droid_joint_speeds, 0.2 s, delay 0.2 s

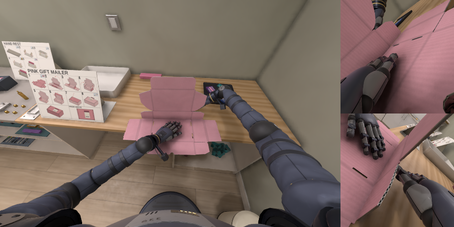R joints 59 23 -51 40 102 -76 -89, 643 -164 803, 4 20 -98, 3 98 20, 31, tips 63 101 74, 26 141 101, 4 153 102, -18 145 98, -39 121 88. L joints 17 28 -52 110 12 -43 22, 469 -1 755, 26 -21 -94, -71 62 -33, 29, tips 56 -104 74, 27 -143 97, 5 -154 101, -17 -144 98, -40 -123 85. Torso joints 665. Base. Head 0 49. Camera 127 1 1374, 66 0 -75, 0 -100 0

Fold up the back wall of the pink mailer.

[0.03, -0.03, 0.02, -0.15, 0.02, -0.03, -0.04, 0.70, -0.034, 0.013, -0.004, 0.000, 0.000, 0.000, 0.000, 0.000, 0.000, 0.000, 0.000, 0.000, 0.000, 0.000, 0.000, 0.00, 0.00, 0.00, 0.00, 0.00, 0.00, 0.00, 0.85, 0.000, 0.000, 0.000, 0.000, 0.000, 0.000, 0.002, -0.006, -0.004, 0.000, 0.000, 0.000, 0.000, 0.000, 0.000, 0.000, 0.000, 0.000, 0.00, 0.00, 0.00]
